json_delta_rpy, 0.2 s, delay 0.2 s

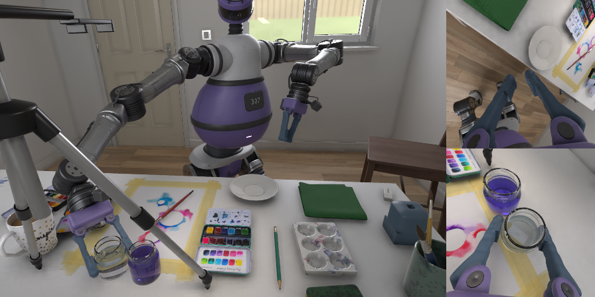R 533 -770 773, 76 7 -65, 9 -100 0, 63. L 492 -176 874, 6 -42 -91, 11 -90 42, 18. Camera 1018 -836 1211, -73 55 -41, 62 79 -3

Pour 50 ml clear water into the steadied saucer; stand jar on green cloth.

{"right": {"position": {"x": 0.2, "y": 0.2, "z": 29.2}, "grip": 0.53}, "left": {"position": {"x": 1.0, "y": -21.1, "z": -25.0}, "rotation": {"roll": -3.2, "pitch": -0.2, "yaw": 0.8}}}
